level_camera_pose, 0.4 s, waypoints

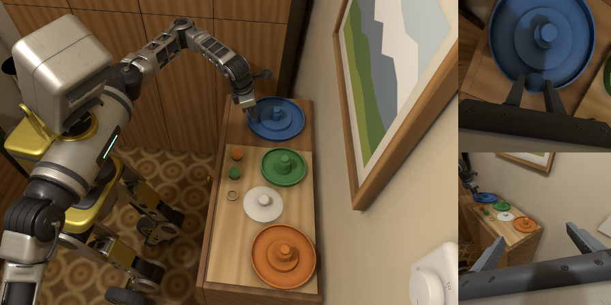R -158 596 67, 82 25 51, 57 -42 -70, 110. L 88 838 771, 30 95 3, 12 0 -99, 33. Base. Camera 881, 1 81 58, 100 -1 0
R461649267582525551557458430110 L522709443530595503512500401033 B500500500

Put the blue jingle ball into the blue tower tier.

L522712442530595503511500401000
